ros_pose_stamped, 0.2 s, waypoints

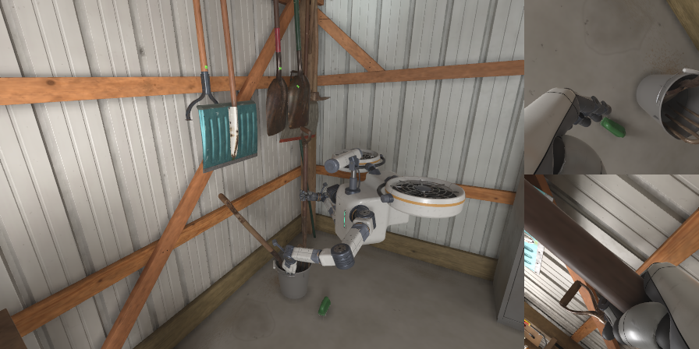R 201 -415 801, 65 74 17, 71 -68 18, 0, tips 37 75 88, 19 36 105, 5 33 72, -9 29 68, -19 28 85. L 382 42 627, -59 -72 -36, -50 -1 86, 96, tips 15 12 123, 21 -106 124, 4 -106 125, -13 -107 122, -28 -104 102. Camera 675 1233 1533, -12 -94 -31, -99 14 -5
right_pose: {position: {x: 0.2015, y: -0.4146, z: 0.8011}, orientation: {x: -0.559, y: -0.318, z: -0.725, w: 0.246}}
right_gripper: {position: 0.0000}
right_thumb: {thumb_x: 0.0366, thumb_y: 0.0749, thumb_z: 0.0884}
right_index: {index_x: 0.0192, index_y: 0.0356, index_z: 0.1052}
right_middle: {middle_x: 0.0055, middle_y: 0.0331, middle_z: 0.0720}
right_ring: {ring_x: -0.0094, ring_y: 0.0295, ring_z: 0.0682}
right_little: {little_x: -0.0187, little_y: 0.0281, little_z: 0.0848}
left_pose: {position: {x: 0.3815, y: 0.0416, z: 0.6275}, orientation: {x: 0.707, y: -0.422, z: -0.083, w: 0.561}}
left_gripper: {position: 0.0960}
left_thumb: {thumb_x: 0.0150, thumb_y: 0.0120, thumb_z: 0.1231}
left_index: {index_x: 0.0211, index_y: -0.1057, index_z: 0.1242}
left_middle: {middle_x: 0.0040, middle_y: -0.1062, middle_z: 0.1253}
left_ring: {ring_x: -0.0126, ring_y: -0.1069, ring_z: 0.1215}
left_little: {little_x: -0.0282, little_y: -0.1044, little_z: 0.1022}

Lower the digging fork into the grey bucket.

right_pose: {position: {x: 0.2006, y: -0.4143, z: 0.7878}, orientation: {x: -0.567, y: -0.323, z: -0.718, w: 0.243}}
right_thumb: {thumb_x: 0.0355, thumb_y: 0.0900, thumb_z: 0.0654}
right_index: {index_x: 0.0171, index_y: 0.0287, index_z: 0.0997}
right_middle: {middle_x: 0.0056, middle_y: 0.0339, middle_z: 0.0692}
right_ring: {ring_x: -0.0097, ring_y: 0.0304, ring_z: 0.0651}
right_little: {little_x: -0.0169, little_y: 0.0273, little_z: 0.0836}
left_pose: {position: {x: 0.3813, y: 0.0419, z: 0.6272}, orientation: {x: 0.707, y: -0.422, z: -0.083, w: 0.561}}
